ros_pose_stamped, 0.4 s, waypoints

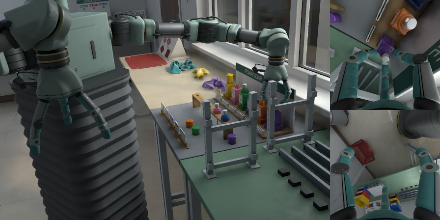R 437 -285 334, 0 0 -100, 0 100 0, 142, tips 0 -82 147, 71 41 147, -71 41 147. L 523 582 130, 0 -1 -100, -46 89 0, 42, tips 0 29 146, 25 -14 146, -26 -14 147. Base. Camera 1024 -612 620, -63 68 -37, 76 65 -9
right_pose: {position: {x: 0.4373, y: -0.2849, z: 0.3335}, orientation: {x: 0.000, y: -1.000, z: 0.000, w: 0.001}}
right_gripper: {position: 0.1421}
right_thumb: {thumb_x: 0.0000, thumb_y: -0.0818, thumb_z: 0.1467}
right_index: {index_x: 0.0707, index_y: 0.0408, index_z: 0.1467}
right_middle: {middle_x: -0.0707, middle_y: 0.0408, middle_z: 0.1467}
left_pose: {position: {x: 0.5227, y: 0.5815, z: 0.1298}, orientation: {x: 0.235, y: -0.972, z: 0.002, w: 0.003}}
left_gripper: {position: 0.0425}
left_thumb: {thumb_x: 0.0000, thumb_y: 0.0290, thumb_z: 0.1463}
left_index: {index_x: 0.0254, index_y: -0.0145, index_z: 0.1465}
left_middle: {middle_x: -0.0258, middle_y: -0.0145, middle_z: 0.1468}
base: {forward: 0.0000, left: 0.0000, turn_left: 0.000}

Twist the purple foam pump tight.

right_pose: {position: {x: 0.4371, y: -0.2849, z: 0.3336}, orientation: {x: 0.000, y: -1.000, z: 0.000, w: 0.001}}
left_pose: {position: {x: 0.5221, y: 0.5823, z: 0.1012}, orientation: {x: 0.296, y: -0.955, z: 0.000, w: -0.001}}
left_gripper: {position: 0.0421}
left_thumb: {thumb_x: 0.0000, thumb_y: 0.0286, thumb_z: 0.1462}
left_index: {index_x: 0.0249, index_y: -0.0146, index_z: 0.1463}
left_middle: {middle_x: -0.0253, middle_y: -0.0144, middle_z: 0.1464}
